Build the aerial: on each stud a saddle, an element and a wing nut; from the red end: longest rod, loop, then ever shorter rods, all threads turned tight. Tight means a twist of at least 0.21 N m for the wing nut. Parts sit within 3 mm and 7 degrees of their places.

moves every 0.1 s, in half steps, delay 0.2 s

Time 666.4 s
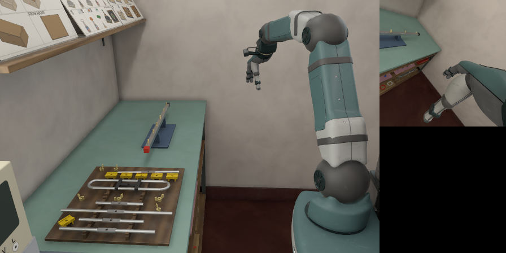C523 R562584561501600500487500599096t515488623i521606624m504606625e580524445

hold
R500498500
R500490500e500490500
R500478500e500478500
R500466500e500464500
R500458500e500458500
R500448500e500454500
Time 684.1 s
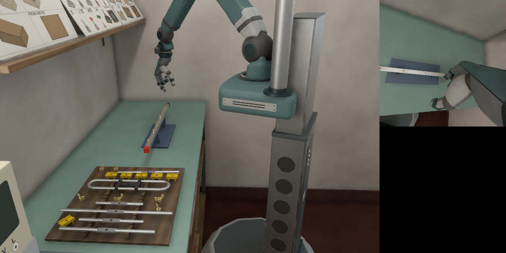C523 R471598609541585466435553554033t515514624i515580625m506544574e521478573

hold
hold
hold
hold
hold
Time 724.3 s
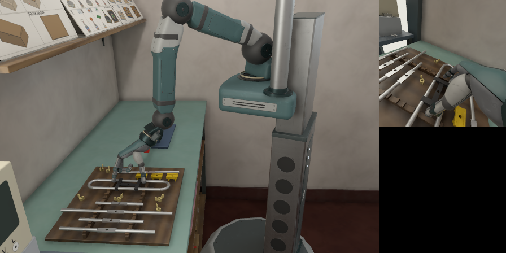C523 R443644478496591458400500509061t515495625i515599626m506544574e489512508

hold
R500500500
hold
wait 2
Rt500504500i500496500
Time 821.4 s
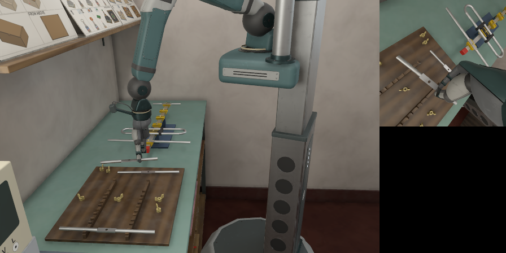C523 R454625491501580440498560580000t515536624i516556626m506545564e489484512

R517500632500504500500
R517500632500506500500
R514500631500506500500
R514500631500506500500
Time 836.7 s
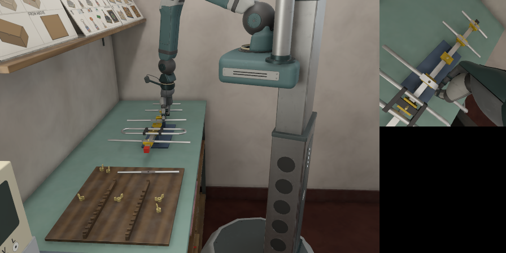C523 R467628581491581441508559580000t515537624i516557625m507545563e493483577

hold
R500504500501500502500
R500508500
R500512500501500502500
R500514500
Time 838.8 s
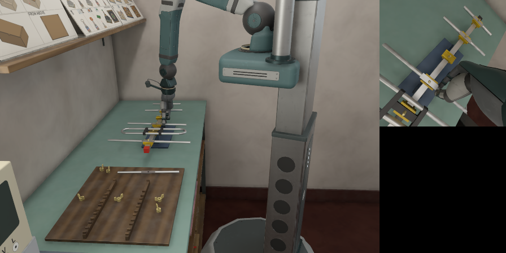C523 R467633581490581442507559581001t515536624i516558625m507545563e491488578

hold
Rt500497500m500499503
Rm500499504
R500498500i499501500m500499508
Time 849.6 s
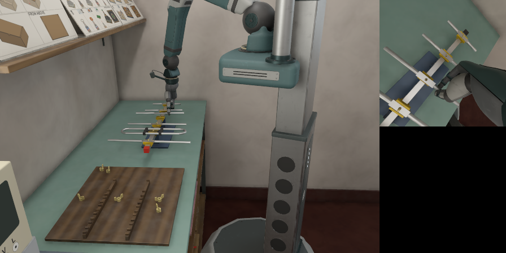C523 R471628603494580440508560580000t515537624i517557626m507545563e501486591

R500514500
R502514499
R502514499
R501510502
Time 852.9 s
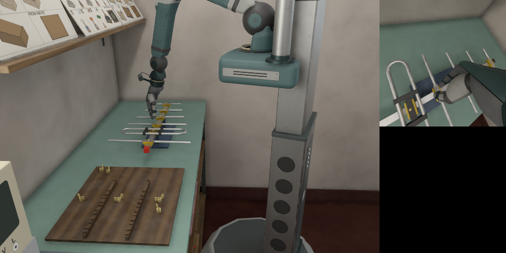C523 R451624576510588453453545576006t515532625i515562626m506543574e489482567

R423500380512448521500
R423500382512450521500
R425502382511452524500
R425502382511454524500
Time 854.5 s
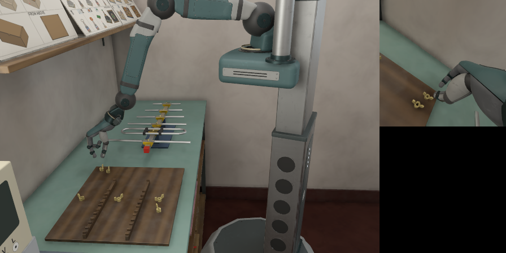C523 R409637515498599483400500509006t515532625i515562626m506543574e477506530

R504510501
R508520500
R510532499
R510538499
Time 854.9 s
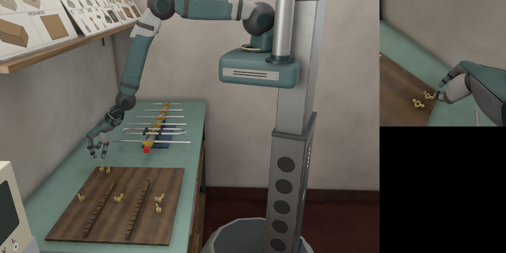C523 R410639515498599483400500509006t515532625i515562626m506543574e476508530

R509538502
R504530501
R502522501
R500514500
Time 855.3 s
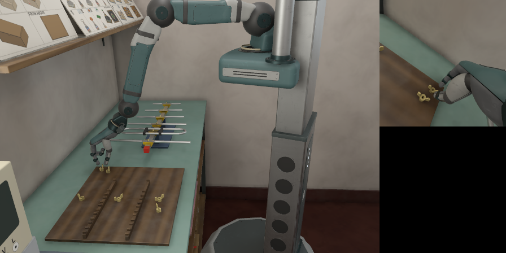C523 R411646515498599483400500509006t515532625i515562626m506543574e476514529

hold
hold
hold
Rt500506500i501493500
hold
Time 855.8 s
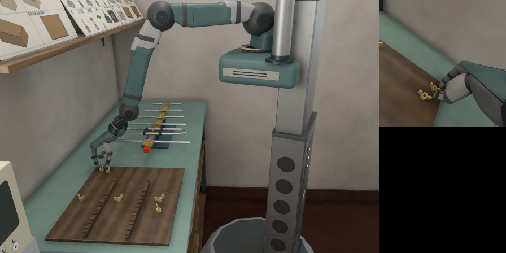C523 R411648515498599483400500509006t515532625i515562626m506543574e475516529

Rt500506500i501493500
Rt500506499i501493499
R500494500t499506499
R500484500t500503499
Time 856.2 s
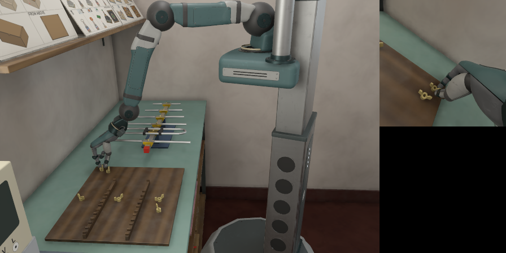C523 R411648515498599483400500509000t515538625i517555626m506543574e475515529

R500464500t501508497i501491497m500500498
R500440500t502512495i502486494m501500497
R506420513500502500500t501513495m501500497
R513406532500506500500i502487495m500500497
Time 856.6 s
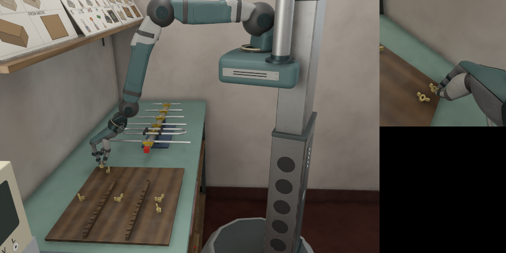C523 R411641515498599483400499509000t515539624i516552626m506543572e476509529

R526416561500512500500m500500497
R539444593499518498500t502513496m500500497
R547472616499522498500m500500497
R549486623499524498500
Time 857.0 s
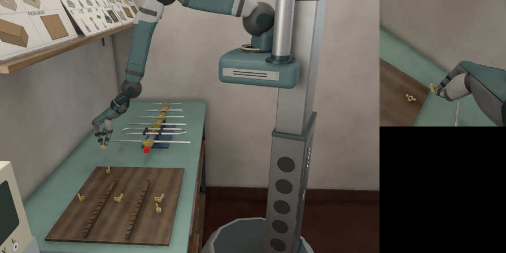C523 R416625527496598483401499517000t515540624i516552626m506543568e480492536

R550494625500526500500m500500497
R550498627502526499500
R550500627502526499500
R550500627500528500500m500501498
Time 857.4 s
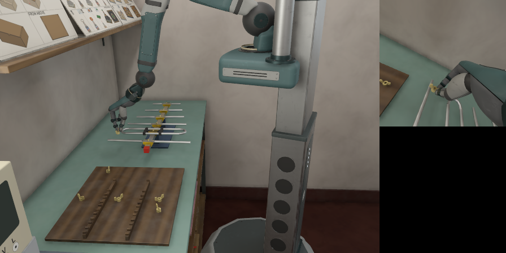C523 R426623551493598484406499534000t515540624i516553626m506543565e482487550

R550500627500530500500
R551500629500530500500
R551500629501528498500
R551500629501528498500
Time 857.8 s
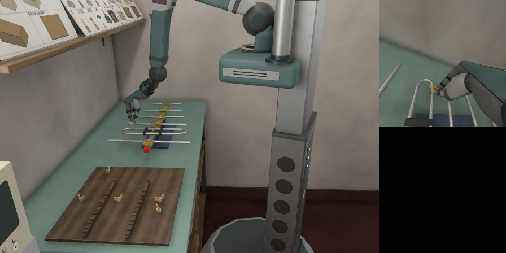C523 R436623576490598485415499553000t515540624i516553626m506544563e487486565

R551500629502530499500
R552500627500530500500
R552502627500530500500
R553500628502528499500
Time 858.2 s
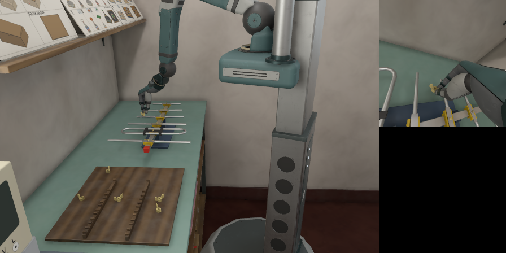C523 R446623601488598488428500569000t515540624i516553626m506545563e493486580

R553500628502528499500
R553500628502526499500
R552502627502526499500
R552504625502526499500
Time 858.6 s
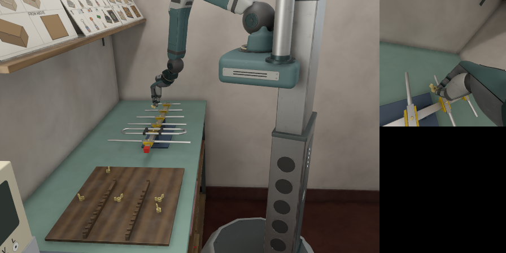C523 R457623626486599490443500582000t515540624i516553626m506545563e502487593

R549506613500522500500
R541508592500518500500
R531510564502512499500
R519510536
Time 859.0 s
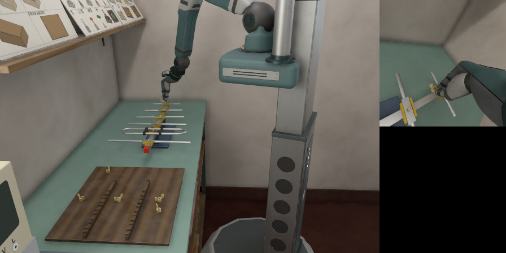C523 R466624650484598493457500590000t515540624i516553626m506545563e510491602

R509508516
hold
R502502501
hold
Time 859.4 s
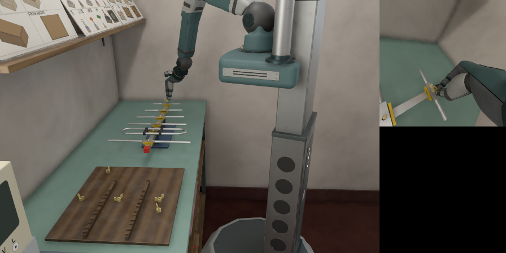C523 R468626653485599494458499591000t515540624i516553626m506545563e512493605

hold
R500504500500508506500
R500506500499512511500
R502508499500510508500
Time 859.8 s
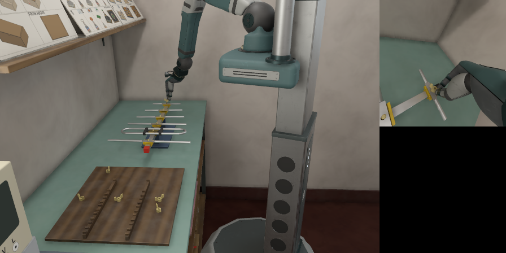C523 R468626653482598494461498592000t515540624i516553626m506545563e512494605

R502506499501504504500
R499504502
R497502503
R498502499
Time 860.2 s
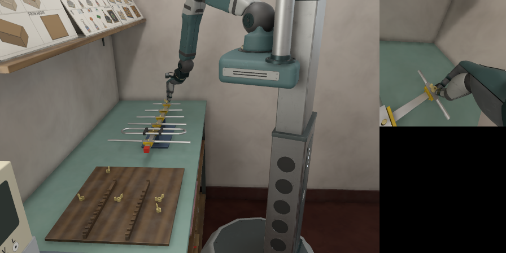C523 R468627653479598495464497593000t515540624i516553626m506545563e511495605

R498502494500500500500
R501500496
R503500497
R504500501
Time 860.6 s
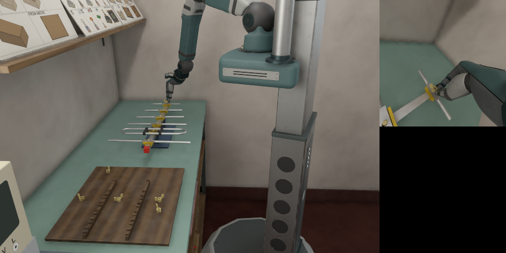C523 R468627653478598495464497593000t515540624i516553626m506545563e511495605

hold
R499502502
R498502501
hold
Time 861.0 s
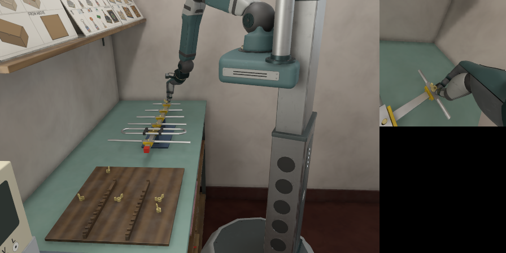C523 R468628653479598495464497593000t515540624i516553626m506545563e511495605

hold
hold
Rt501507498i501493498
Rt499500500i500499500
Rt500498500i500502500
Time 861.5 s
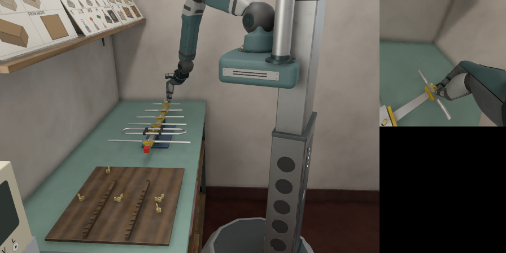C523 R468628653479598495464497593000t515540624i516553626m506544563e511496605

R500500500t500496500i500504500
Rt500490500i498513500m500499503
Rt500484499i498521498m500500506
Rt500489500i499517498m500498505
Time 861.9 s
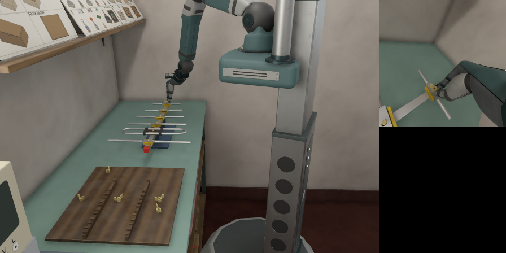C523 R468628653479598495464497593001t515535625i516557627m506544564e511496605

Ri500507499m500500506
Rt500499500i500499500m500500505
Rm500501504
R498500494503488489500i500498500
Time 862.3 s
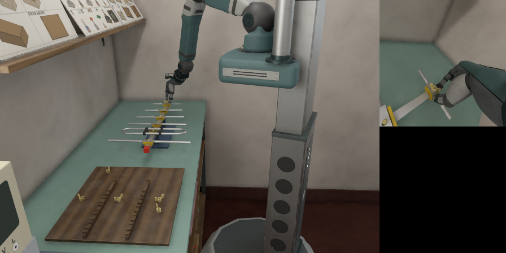C523 R468628653479598495464497593018t515524625i515571625m507543571e511496605

R501500487507464473500m500500502
R506500484509448460500
R517498487510442456500
R519496486507454467500
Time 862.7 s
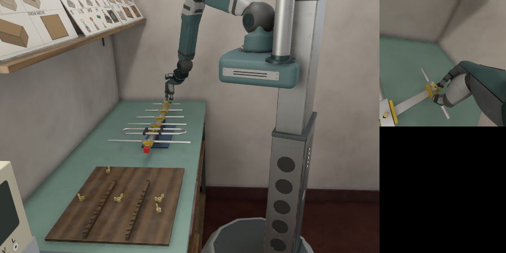C523 R468628651491600496450499586018t515524624i515570625m507543574e511494604

R518496482503476482500
R511500474500492494500
R504500470499496498500i500496500
R492500473500496500500i501495500
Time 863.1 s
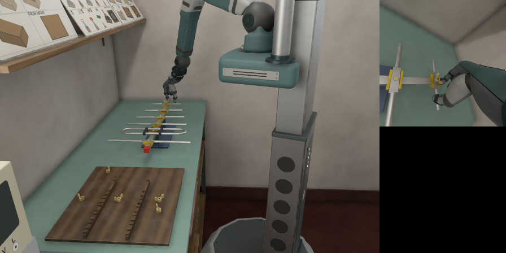C523 R473628648512599500429508570019t515524624i515572626m507543575e511491603

R483500476500496500500
R475500484500494500500i501495499
R469502492500494500500
R470502504i501500500
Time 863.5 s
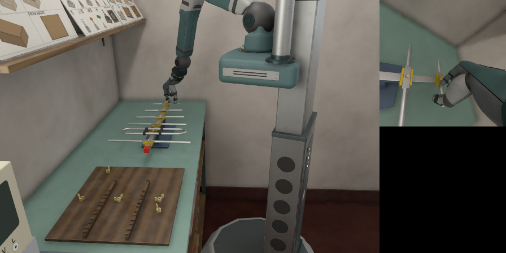C523 R471628644512599500427508568017t515524624i515568625m507543574e509491601

R472502512
R479500521i500504501
R487500527500502500500i500505501
R497500528500504500500i499506501
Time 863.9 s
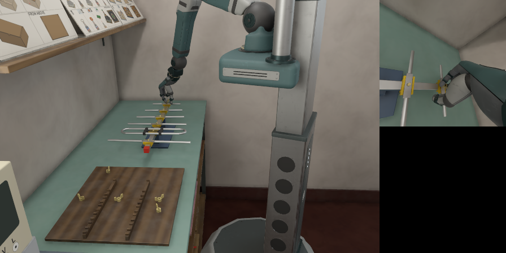C523 R466628645511599501426508567015t515524624i516564625m507543575e507493601

R508500527500504500500i499506501
R519500522500504500500i499506501
R526500518500506500500
R529500506500506500500i499503500
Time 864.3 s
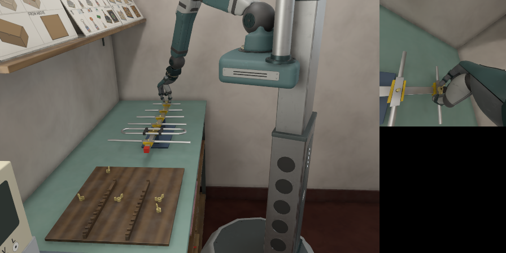C523 R466628650512599500427508568017t515524624i516568625m507543575e509494603

R530500496
R527500486i499498499
R521500479i499496499
R514502475i499494499
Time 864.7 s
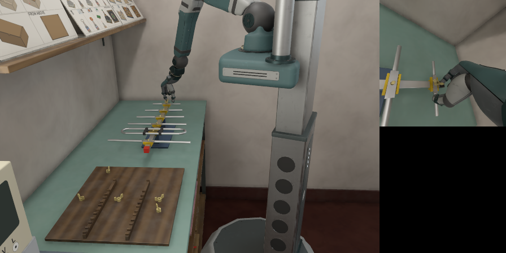C523 R471628650512599500429508570020t515524624i515575626m507543575e511492603

R504502472500498500500i500493499
R492500473500494500500i501492499
R483500476i501492499
R475500484500494500500i501493499
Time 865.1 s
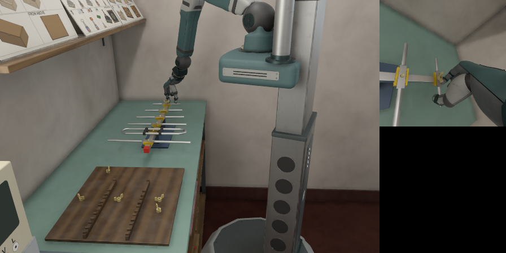C523 R473628646511599500429508570020t515524624i514573625m507543574e510491602

R469500492500494500500i501496500
R468502505
R473502514i500502501
R479500521i500504501
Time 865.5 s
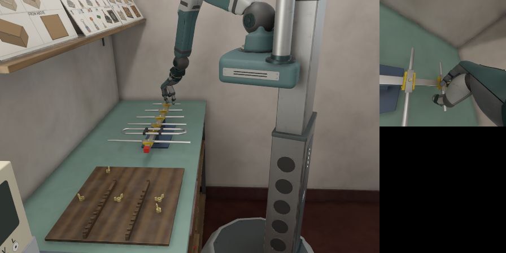C523 R468628643511599501426508567015t515524624i515564624m507543574e508492601

R488500524i500506501
R499502527500502500500i499507501
R510502526500504500500i499507501
R519500522500506500500i499506501
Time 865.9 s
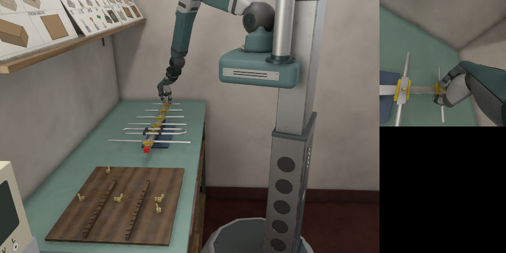C523 R465628647512599501426508567015t515524624i516564625m507543575e508494602

R525500516500506500500i499505501
R529500506500506500500i499503500
R530500496
R527500486i499498500
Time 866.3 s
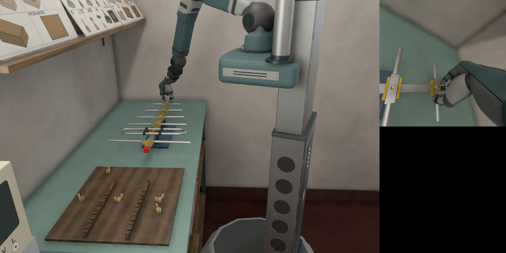C523 R469628651512599500429508570019t515524624i515573626m507543575e510494603

R519500478i500496500
R512500478i500494499
Ri501492499
Ri501492499
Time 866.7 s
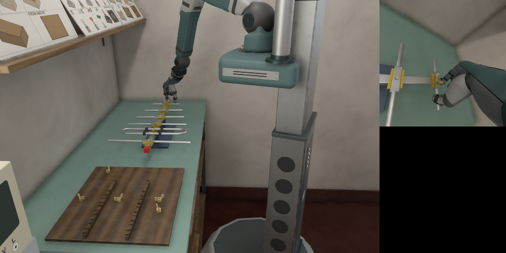C523 R472628648511599500429508570021t515524624i514576626m507543575e511492603

Ri501492499
hold
Ri501495499
hold
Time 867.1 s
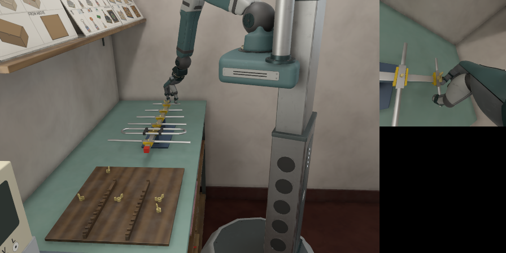C523 R473628647512599500430508570017t515524624i515569625m507543575e511492603

hold
R497500488500498500500
R494500479500496500500i500499500
R487500475500494500500i500499500
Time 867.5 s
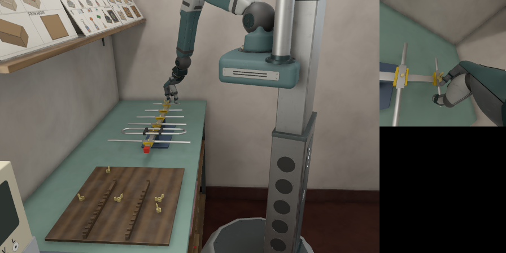C523 R473628647512599500429508570016t515524624i515567625m507543575e510492603

R478502481500494500500i500501500
R473502491500494500500
R471502500
R474500510500496500500i500503501
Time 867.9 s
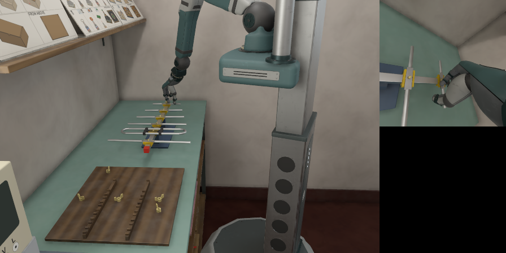C523 R470628643511599500427508568016t515524624i515566625m507543575e508492601

R476500517500498500500i500504501
R484502525500500500500
R494502529500504500500i500505501
R506500527500504500500
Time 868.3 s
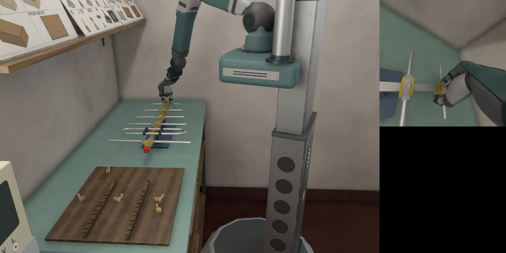C523 R465628645512599501426508567016t515524624i516566625m507543575e507494601

R515500523500506500500i499505501
R524500518500506500500
R528500511500506500500
R531500500
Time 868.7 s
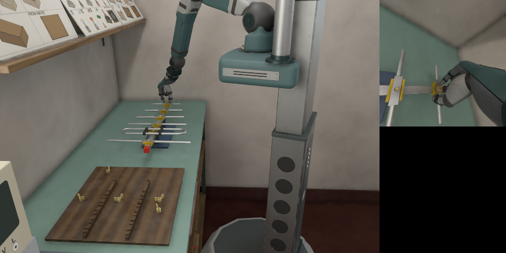C523 R467628651512599500428508569018t515524624i516572626m507543575e509494603

R528500490i499498499
R524500481
R516500477i500495499
R507500473500498500500i501493499
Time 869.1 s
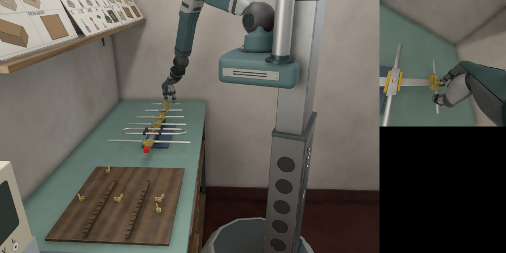C523 R471628650512599500429508570020t515524624i514575626m507543575e511493604

R496500472500496500500i501492499
R485500475500494500500i501492499
R478502479500494500500i501493499
R470502490500494500500
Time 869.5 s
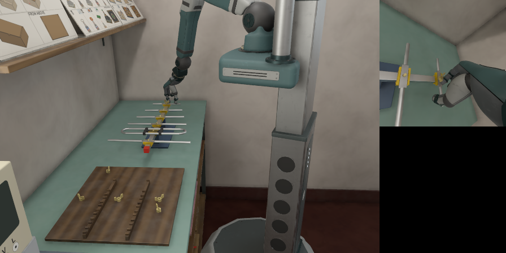C523 R472628644512599500428508569017t515524624i514569625m507543574e510491602

R469502500i501499500
R472500510i500502500
R478500517i500504501
R486500525i500505501
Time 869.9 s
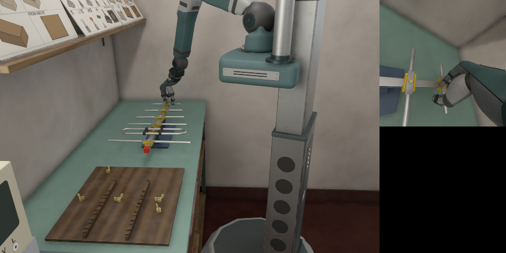C523 R467628644511599501426508567015t515524624i516564624m507543574e507493601

R494502529500502500500i500506501
R504500528500504500500i499507501
R515500523500506500500
R523500516i499506501
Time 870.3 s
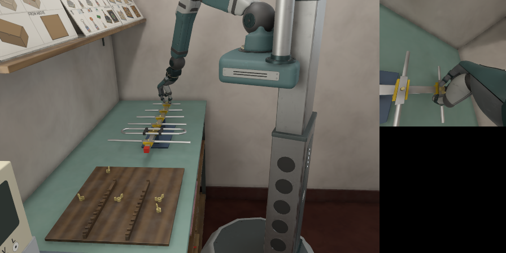C523 R465629648512599501427508568016t515524624i516566625m507543575e508495602

R526498509500504500500i499504501
R516486506
R504476505499498496500i499499500
R492476508495480481500i499497500
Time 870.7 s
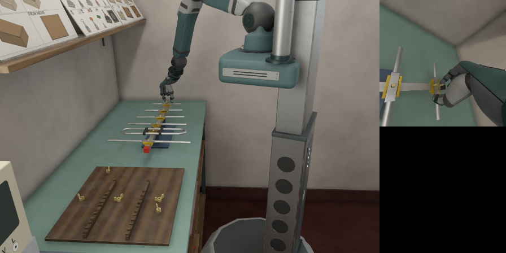C523 R469628651512599500429508570020t515524624i515574626m507543575e510493603

R482484509488462466500i499496499
R476494511484446457500i500497499
R474502510481436454500
R476504509477432455500i501499500
